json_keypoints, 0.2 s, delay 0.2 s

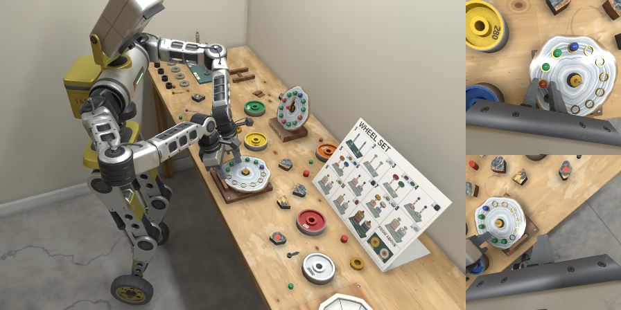R 435 -251 173, 30 0 -96, 1 -100 0, 0. L 467 -39 65, 30 6 -95, 18 -98 0, 21. Base. Camera 541 -1175 1088, -6 74 -66, 99 10 2
{"right": {"points": [399.4, -251.0, 287.4, 434.8, -240.6, 172.8, 434.9, -260.6, 172.7]}, "left": {"points": [431.0, -46.4, 179.7, 470.3, -59.6, 65.2, 462.9, -19.2, 65.4]}, "base": [0.0, 0.0, 0.000]}

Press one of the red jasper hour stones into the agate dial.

{"right": {"points": [399.4, -251.0, 287.4, 434.8, -240.6, 172.8, 434.9, -260.6, 172.8]}, "left": {"points": [437.2, -44.7, 190.2, 473.7, -47.6, 75.5, 470.1, -27.8, 75.6]}, "base": [0.1, 0.0, 0.000]}
